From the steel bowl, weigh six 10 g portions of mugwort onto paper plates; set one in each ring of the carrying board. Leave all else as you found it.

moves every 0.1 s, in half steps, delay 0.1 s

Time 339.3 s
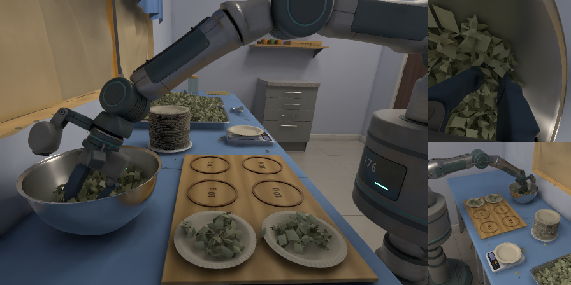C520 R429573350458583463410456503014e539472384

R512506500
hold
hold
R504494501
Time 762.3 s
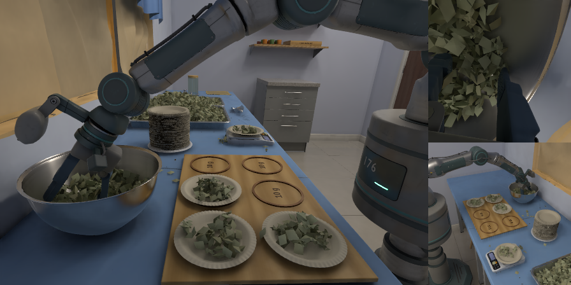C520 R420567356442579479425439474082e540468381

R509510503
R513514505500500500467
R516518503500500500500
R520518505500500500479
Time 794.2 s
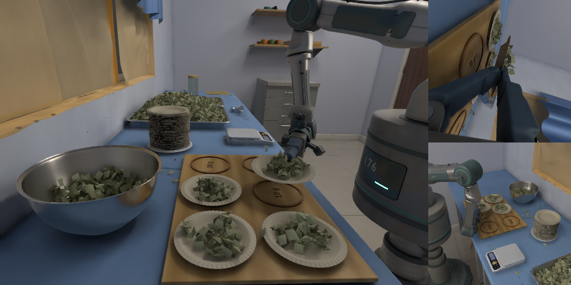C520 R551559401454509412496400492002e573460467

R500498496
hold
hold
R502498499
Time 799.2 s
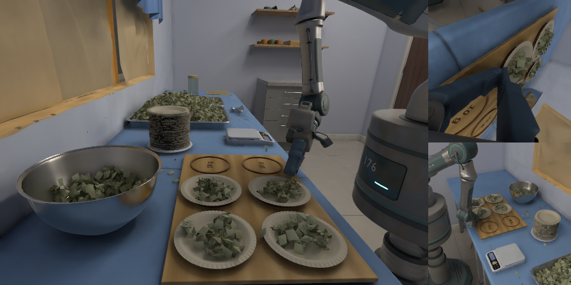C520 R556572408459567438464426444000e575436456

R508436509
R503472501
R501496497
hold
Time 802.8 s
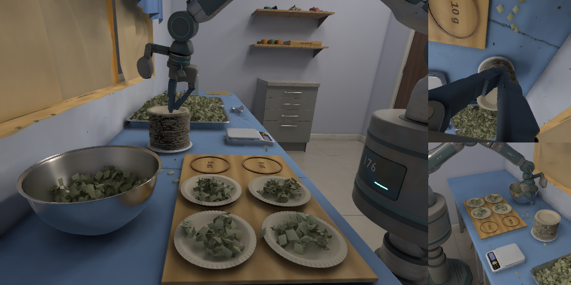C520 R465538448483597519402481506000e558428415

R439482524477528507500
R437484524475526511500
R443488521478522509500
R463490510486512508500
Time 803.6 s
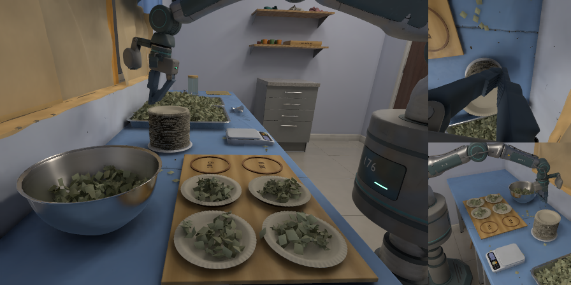C520 R449534454479598503408479532000e550446424

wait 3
R504496499
hold
hold
R500522500500502500500
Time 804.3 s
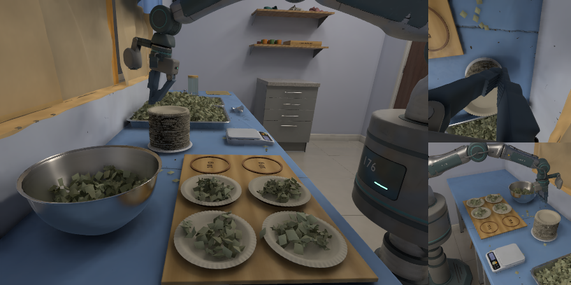C520 R449535454479598503408479532000e550446424

R496546501
R498554501500502500500
R500536500
R503514497
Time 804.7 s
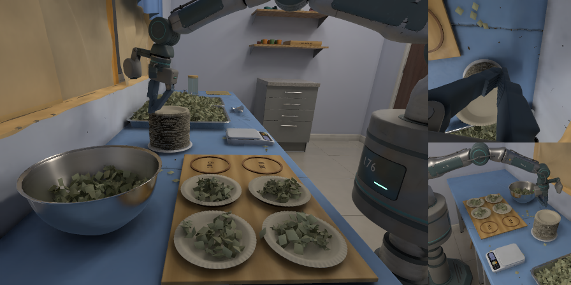C520 R448543455479598503408480533000e548451425

hold
hold
hold
R505498509
R511498519
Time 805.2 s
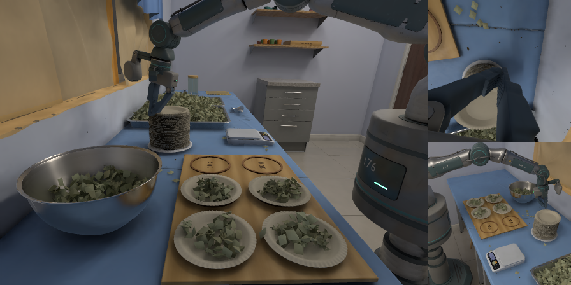C520 R448544455479598503408479533000e548452425

R515496529
R514492527
R509492518
hold
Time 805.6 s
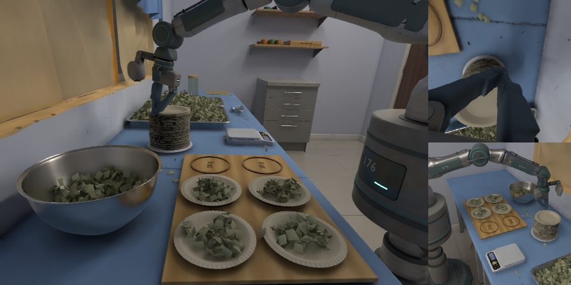C520 R449544460479598503408479533000e549452427

R504498499
hold
hold
hold
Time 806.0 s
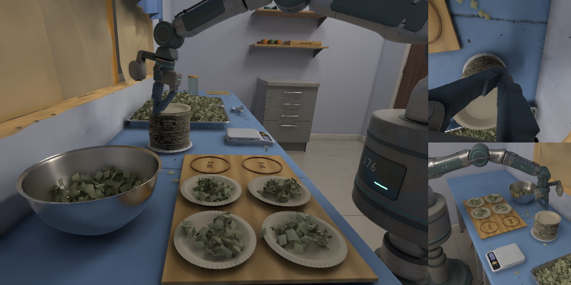C520 R450544461479598503408479533000e549452428

R505496502
R507496508
R507496508
hold
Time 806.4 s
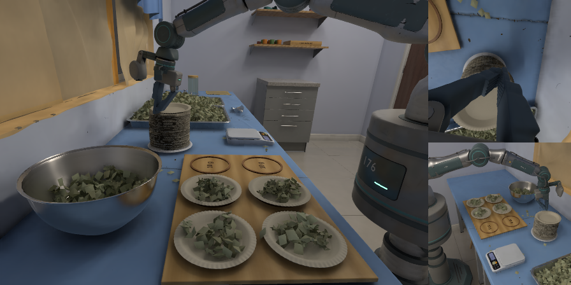C520 R450544462479598503408479533000e549452428

hold
hold
R506496506
R509498514
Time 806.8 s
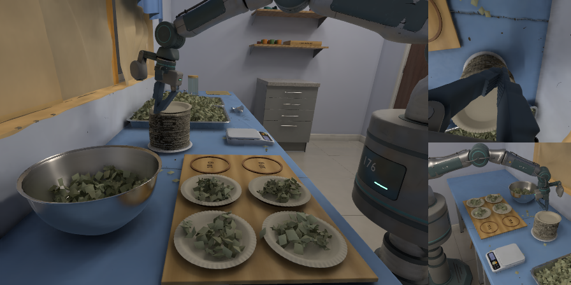C520 R450544462479598503408479533000e549452428

R508498512
hold
hold
R500494494
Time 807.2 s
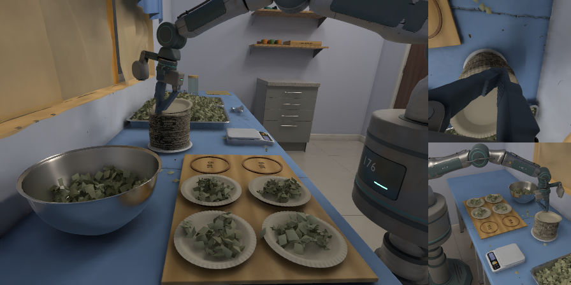C520 R451544464479598503408479533000e550452430

R499488490
R501474491
R502460495
R504466499
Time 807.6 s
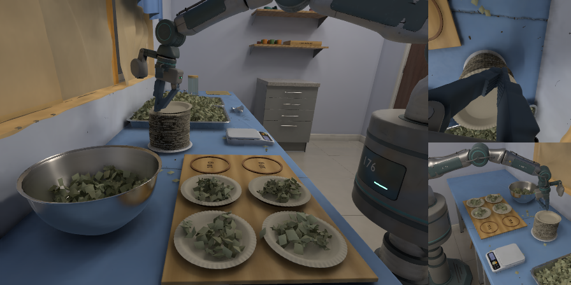C520 R451541463479598503408479533000e550451429

hold
hold
hold
hold
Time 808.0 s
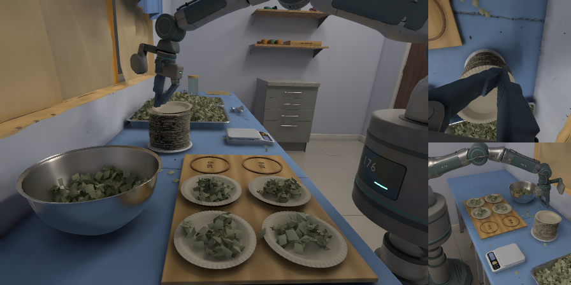C520 R451539463479598503408479533000e550450429

R513492512516500503500
R520486527532500508500
R524480532540498511500
R524480532538494512500
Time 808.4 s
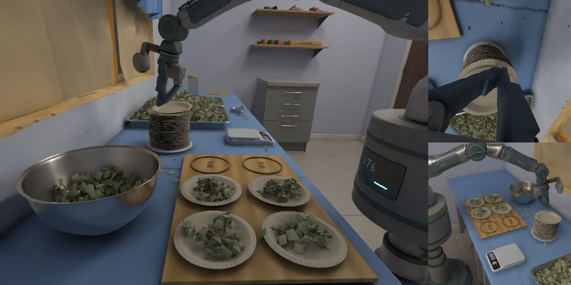C520 R453537467476596516409472530000e552444427

R522482532534490513500
R522482533531486517500
R523480530525484519500
R524482528521482519500
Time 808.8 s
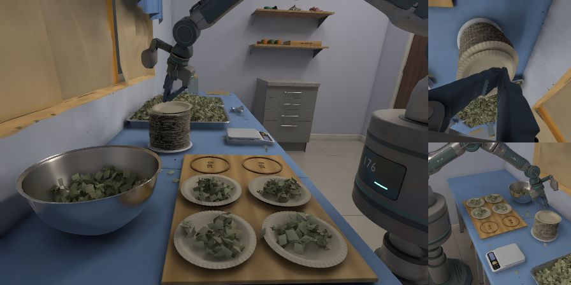C520 R457535474464587534411457515000e557432424

R522482527516480520500
R521484525512480520500
R523484525507478521500
R522486524502478520500
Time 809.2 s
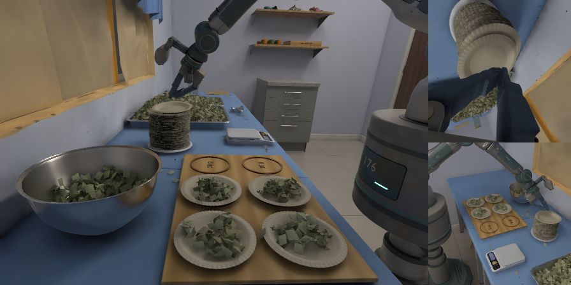C520 R461532479448577536417445498000e564425426

R523492524498476521500
R524492522495476521510
R525496521491474519507
R526496519488474517509
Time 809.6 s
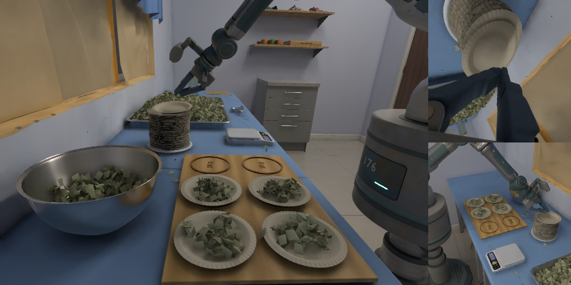C520 R465530484432569525427433486000e570422432

R525500520485474517500
R525500519484472516508
R524502520484470514500
R525502519483468511503
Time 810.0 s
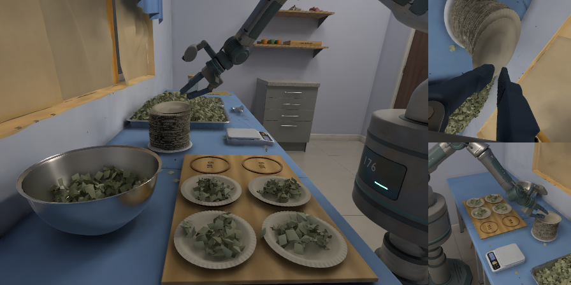C520 R469530489422563505438424481012e574424443

R526502521483466508500
R527502520483466505503
R529502518485464503500
R529504516487462501504
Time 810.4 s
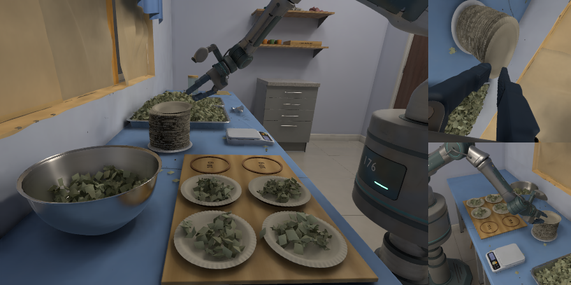C520 R474531493421558480446419476018e577431454

R530504519491460497500
R530504517492462492500
R521502511496476496500
R511498502498490499500
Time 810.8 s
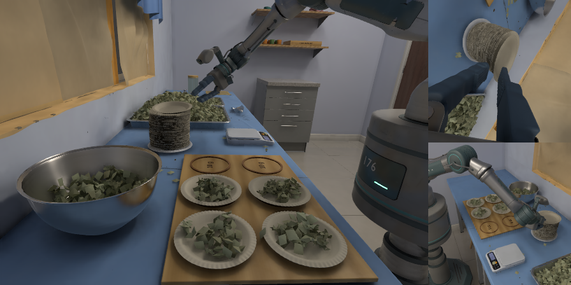C520 R480533497432559457451419468022e578443464

R502496497500498500500
hold
hold
hold
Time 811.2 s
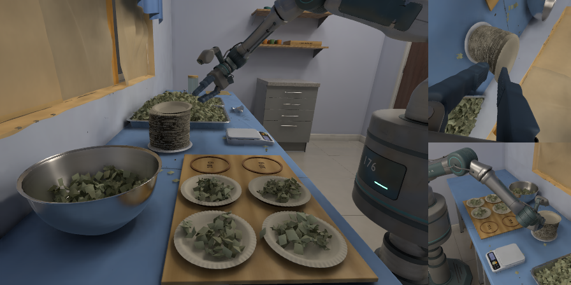C520 R480533497433559455451419468022e578446465

R486510481499500502500
R470524466498500503500
R461528461
R468518469
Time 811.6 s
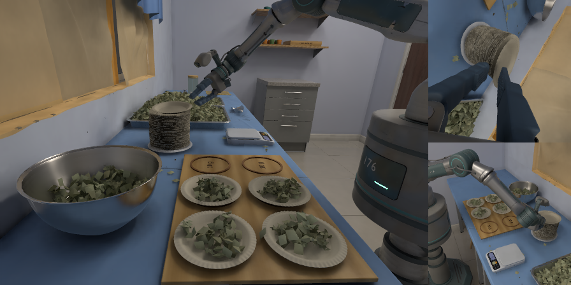C520 R476537493432558454452418468022e576448464

R475506476501500503500
R480500482
R484490487
R489484488500500500500
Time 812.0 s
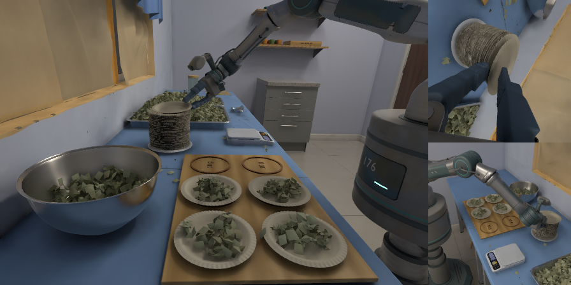C520 R471539489432557454453418468022e573450462

R495484492
hold
hold
R504498498500500500478
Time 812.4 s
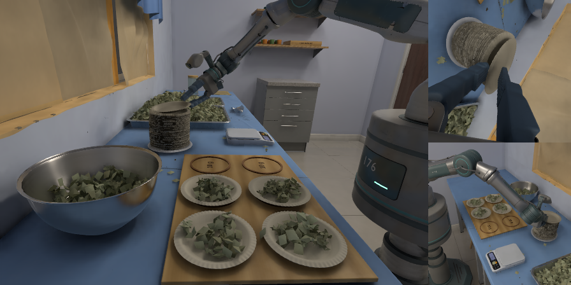C520 R469537488432557454453418468022e572450461

hold
hold
R501496498
hold
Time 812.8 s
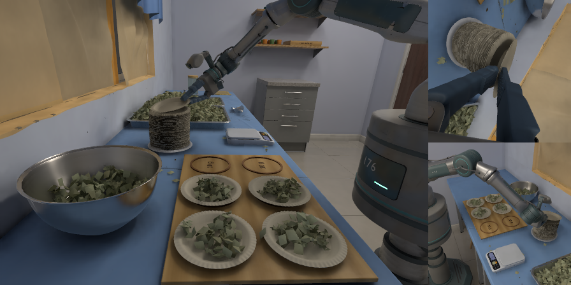C520 R470537488432557454453418468005e572450461

hold
R504496498499500502500
R506484499495500508500
R506470502490500515500
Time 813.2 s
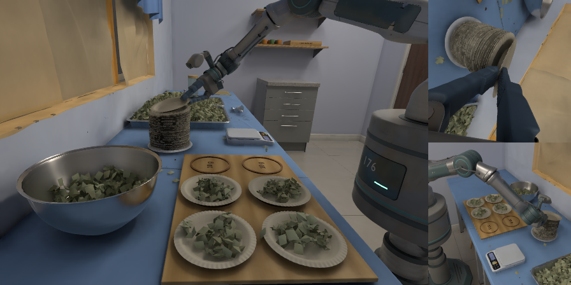C520 R469536488431555453454417469004e572450462

R506460502487500520500
R504458501485500523500
R506458499485500523500
R507460500486500522500
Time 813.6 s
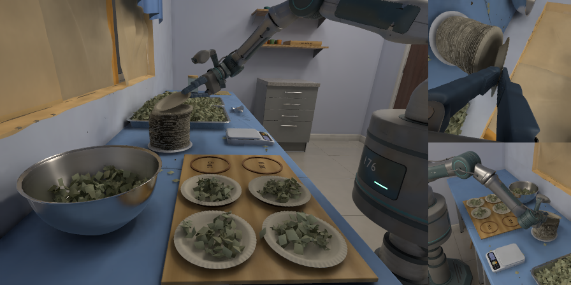C520 R470530489424540449466408478002e574451464

R506470499492500516500
hold
hold
hold
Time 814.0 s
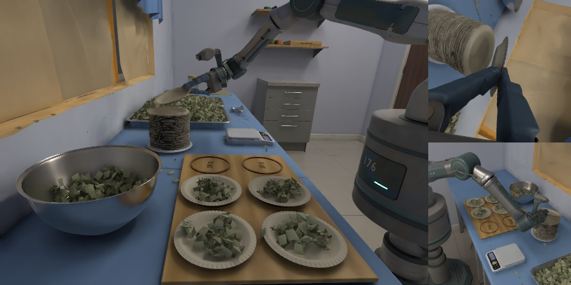C520 R471525489421531447475405483002e575451465

R541490515499508502500
R583486530499518502500
R612484540499524502500
R609494534499524502500
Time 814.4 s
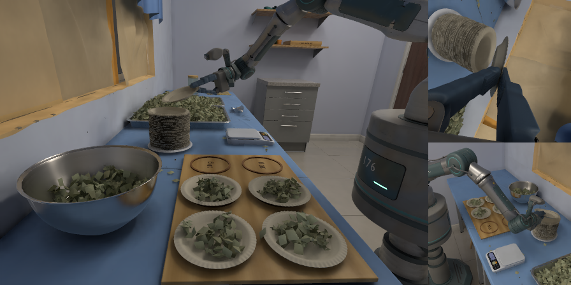C520 R481524493416529454474404486002e580446466

R605512531500524500500
R605524526500522500500
R606534521497522501500
R604540518497522501500
